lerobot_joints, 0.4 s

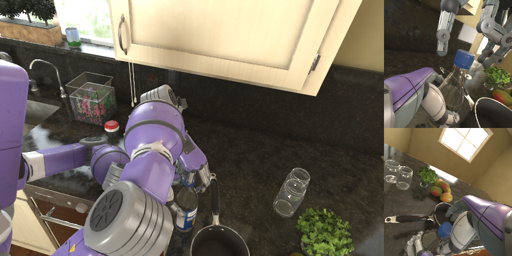R joints 159 6 -108 73 -79 115 -53, 536 -56 235, 0 0 -100, 29 -96 0, 62, tips 14 8 125, 24 86 125, 6 85 126, -10 41 63. L joints 96 24 -63 124 -157 91 -57, 537 -60 116, 36 -67 -65, -88 -47 -1, 56, tips 17 -13 124, 20 -82 125, 4 -85 125, -12 -83 121. Torso joints 370. Camera 289 -379 726, 46 64 -62, 84 -53 9
{"right_j1.pos": 158.5, "right_j2.pos": 6.2, "right_j3.pos": -107.9, "right_j4.pos": 72.5, "right_j5.pos": -79.5, "right_j6.pos": 115.2, "right_j7.pos": -53.3, "right_grip.pos": 65, "right_thumb_x.pos": 13.7, "right_thumb_y.pos": 8.3, "right_thumb_z.pos": 124.6, "right_index_x.pos": 24.4, "right_index_y.pos": 86.0, "right_index_z.pos": 125.2, "right_middle_x.pos": 5.8, "right_middle_y.pos": 85.5, "right_middle_z.pos": 125.7, "right_ring_x.pos": -9.9, "right_ring_y.pos": 40.9, "right_ring_z.pos": 63.2, "left_j1.pos": 96.1, "left_j2.pos": 23.6, "left_j3.pos": -63.0, "left_j4.pos": 123.7, "left_j5.pos": -156.8, "left_j6.pos": 91.2, "left_j7.pos": -56.8, "left_grip.pos": 58, "left_thumb_x.pos": 16.7, "left_thumb_y.pos": -12.6, "left_thumb_z.pos": 124.4, "left_index_x.pos": 20.2, "left_index_y.pos": -81.6, "left_index_z.pos": 125.2, "left_middle_x.pos": 4.2, "left_middle_y.pos": -85.4, "left_middle_z.pos": 125.1, "left_ring_x.pos": -12.3, "left_ring_y.pos": -82.8, "left_ring_z.pos": 121.3, "t1.pos": 370.3}

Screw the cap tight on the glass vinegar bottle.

{"right_j1.pos": 158.7, "right_j2.pos": 6.2, "right_j3.pos": -107.8, "right_j4.pos": 72.3, "right_j5.pos": -79.5, "right_j6.pos": 115.4, "right_j7.pos": -53.5, "right_grip.pos": 68, "right_thumb_x.pos": 14.0, "right_thumb_y.pos": 6.9, "right_thumb_z.pos": 124.6, "right_index_x.pos": 24.2, "right_index_y.pos": 86.7, "right_index_z.pos": 125.1, "right_middle_x.pos": 5.7, "right_middle_y.pos": 86.5, "right_middle_z.pos": 125.7, "right_ring_x.pos": -10.0, "right_ring_y.pos": 40.3, "right_ring_z.pos": 66.0, "left_j1.pos": 96.1, "left_j2.pos": 23.5, "left_j3.pos": -62.9, "left_j4.pos": 123.6, "left_j5.pos": -156.6, "left_j6.pos": 91.1, "left_j7.pos": -56.7, "left_grip.pos": 43, "left_thumb_x.pos": 20.3, "left_thumb_y.pos": -45.3, "left_thumb_z.pos": 117.2, "left_index_x.pos": 20.0, "left_index_y.pos": -62.8, "left_index_z.pos": 122.2, "left_middle_x.pos": 5.2, "left_middle_y.pos": -75.9, "left_middle_z.pos": 124.1, "left_ring_x.pos": -11.9, "left_ring_y.pos": -78.4, "left_ring_z.pos": 121.1, "t1.pos": 370.3}
